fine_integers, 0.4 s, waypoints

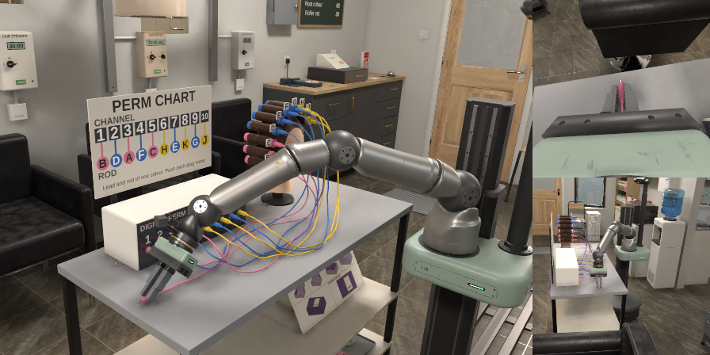R 766 -415 824, 71 -6 -70, -8 -100 0, 11. Base. Camera 1343 374 1429, -74 -59 -32, -64 77 4
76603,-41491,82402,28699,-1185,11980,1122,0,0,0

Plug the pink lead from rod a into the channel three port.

75657,-41484,87860,27045,-5708,11233,0,0,-4,-2
